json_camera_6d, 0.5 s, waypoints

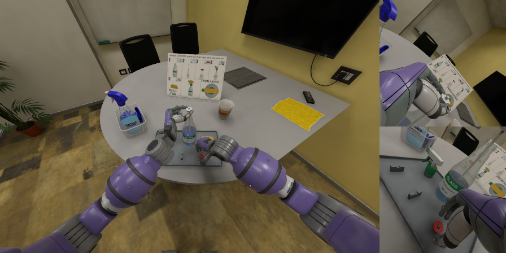R 62 137 626, 1 67 74, -41 -68 61, 41, tips 15 19 124, 23 75 125, 6 75 125, -10 40 66. L -9 -71 541, 77 -41 48, 63 58 -52, 11, tips 15 -29 124, 15 -64 125, 6 -45 63, -10 -42 56. Base. Head 0 48. Camera 590, 0 -67 -74
{"right": {"position": [0.062, 0.137, 0.626], "rotation": [-0.911, 0.310, -0.271, -0.411, -0.677, 0.610], "gripper": 0.041, "thumb": [0.015, 0.019, 0.124], "index": [0.023, 0.075, 0.125], "middle": [0.006, 0.075, 0.125], "ring": [-0.010, 0.040, 0.066]}, "left": {"position": [-0.009, -0.071, 0.541], "rotation": [0.065, -0.700, -0.711, 0.630, 0.582, -0.515], "gripper": 0.011, "thumb": [0.015, -0.029, 0.124], "index": [0.015, -0.064, 0.125], "middle": [0.006, -0.045, 0.063], "ring": [-0.010, -0.042, 0.056]}, "base": [0.000, 0.000, 0.000], "head": [0.000, 0.838]}

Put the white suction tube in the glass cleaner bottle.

{"right": {"position": [0.062, 0.145, 0.633], "rotation": [-0.911, 0.310, -0.271, -0.412, -0.678, 0.609], "gripper": 0.041, "thumb": [0.015, 0.019, 0.124], "index": [0.024, 0.075, 0.125], "middle": [0.006, 0.076, 0.125], "ring": [-0.010, 0.040, 0.066]}, "left": {"position": [-0.008, -0.049, 0.565], "rotation": [0.063, -0.701, -0.710, 0.631, 0.579, -0.516], "gripper": 0.000, "thumb": [0.016, -0.044, 0.119], "index": [0.018, -0.049, 0.120], "middle": [0.006, -0.044, 0.063], "ring": [-0.010, -0.041, 0.057]}, "base": [0.000, 0.000, 0.000], "head": [0.001, 0.837]}
